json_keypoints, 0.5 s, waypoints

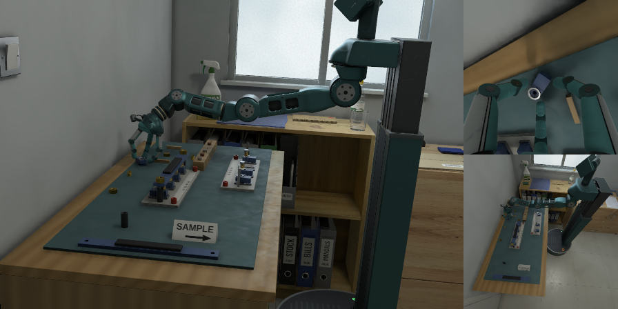R 781 39 889, 22 16 -96, -78 -57 -28, 49, tips 0 -33 153, 28 16 153, -29 16 153. Base. Camera 302 1755 1409, 9 -96 -27, -99 -10 5
{"arm": {"points": [754.2, 19.9, 1004.2, 808.1, 59.0, 898.6, 754.3, 19.8, 879.3], "thumb": [0.0, -33.0, 152.5], "index": [28.5, 16.4, 152.8], "middle": [-28.6, 16.5, 152.7]}, "base": [0.0, 0.0, 0.000]}

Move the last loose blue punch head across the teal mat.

{"arm": {"points": [754.0, 20.0, 992.2, 808.1, 59.0, 886.6, 754.3, 19.9, 867.3], "thumb": [0.0, -33.0, 152.9], "index": [28.6, 16.6, 152.8], "middle": [-28.7, 16.0, 152.7]}, "base": [-0.1, 0.0, 0.000]}
